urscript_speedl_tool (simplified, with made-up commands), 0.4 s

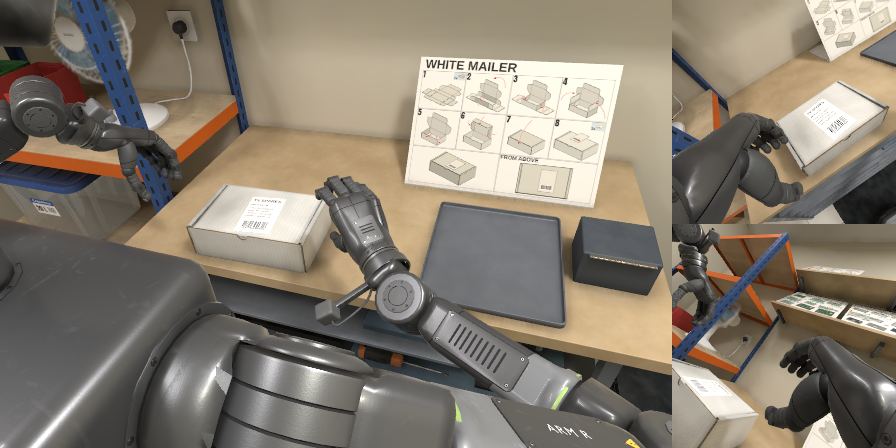R -42 439 579, -36 47 81, -19 -88 43, 57, tips 15 11 124, 21 82 125, 4 83 125, -12 83 122, -28 85 109. L -356 425 689, 23 97 -12, -46 0 -89, 57, tips 15 -11 125, 21 -83 126, 4 -83 126, -12 -83 122, -27 -85 109. Base. Camera 1470, -4 62 78, 100 7 0

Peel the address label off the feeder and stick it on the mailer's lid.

right: speedl(in_tool([0.003, 0.000, -0.007, 0.00, 0.00, 0.00]), a=5)
right: rq_move(103)
right: set_thumb([0.000, 0.000, 0.000])
right: set_index([0.000, 0.000, 0.000])
right: set_middle([0.000, 0.000, 0.000])
right: set_ring([0.000, 0.000, 0.000])
right: set_little([0.000, 0.000, 0.000])
left: speedl(in_tool([0.000, 0.000, 0.000, 0.00, 0.00, 0.00]), a=5)
left: rq_move(102)
left: set_thumb([0.000, 0.000, 0.000])
left: set_index([0.000, 0.000, 0.000])
left: set_middle([0.000, 0.000, 0.000])
left: set_ring([0.000, 0.000, 0.000])
left: set_little([0.000, 0.000, 0.000])
set_base([0.000, 0.000, 0.000])
